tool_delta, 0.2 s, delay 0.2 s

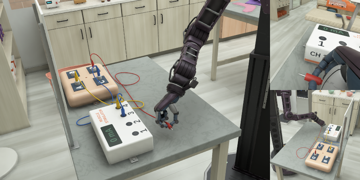R 64 542 692, 10 87 -49, -97 -2 -24, 2, tips 15 27 91, 15 46 92, 5 37 54, -8 34 48, -18 33 44. Base. Camera 582, -4 49 87, 100 9 0

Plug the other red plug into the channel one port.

R503498495500500500498t501508497i501493496m500500499r499502499l500500500 B500500500
